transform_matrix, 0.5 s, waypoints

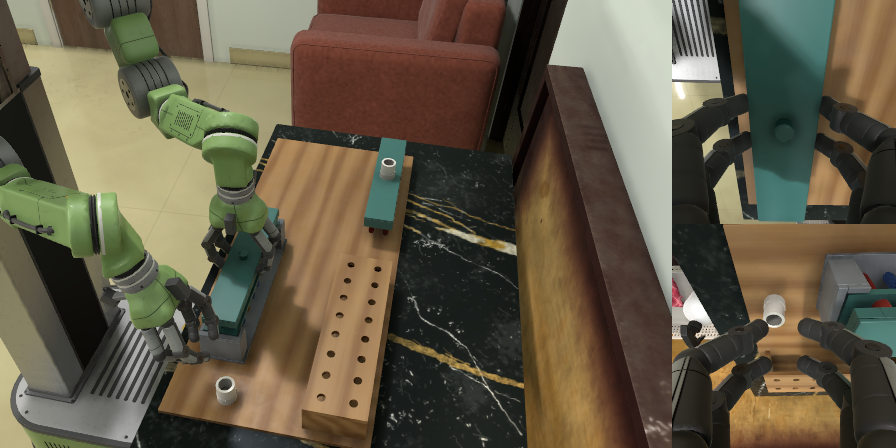R 391 -299 835, 43 0 -90, 0 100 0, 23, tips 18 -20 146, 18 19 147, -18 19 147, -18 -19 147. L 402 -98 821, 1 0 -100, 100 0 1, 52, tips 18 34 146, 18 -34 146, -18 -34 146, -18 34 146. Base. Camera 668 -792 1597, -11 72 -69, 98 18 4
right matrix: -0.904 0.000 0.427 0.391 0.000 1.000 -0.002 -0.299 -0.427 -0.002 -0.904 0.835; gripper: 0.023; thumb: 0.018 -0.020 0.146; index: 0.018 0.019 0.147; middle: -0.018 0.019 0.147; ring: -0.018 -0.019 0.147
left matrix: 0.000 1.000 0.006 0.402 1.000 0.000 0.002 -0.098 0.002 0.006 -1.000 0.821; gripper: 0.052; thumb: 0.018 0.034 0.146; index: 0.018 -0.034 0.146; middle: -0.018 -0.034 0.146; ring: -0.018 0.034 0.146
base: 0.000 0.000 0.000

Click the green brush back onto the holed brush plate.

right middle: -0.018 0.019 0.146; ring: -0.018 -0.019 0.146
left matrix: 0.000 1.000 0.005 0.402 1.000 0.000 0.001 -0.098 0.001 0.005 -1.000 0.810; gripper: 0.037; thumb: 0.018 0.012 0.139; index: 0.018 -0.002 0.135; middle: -0.018 -0.002 0.136; ring: -0.018 0.001 0.135
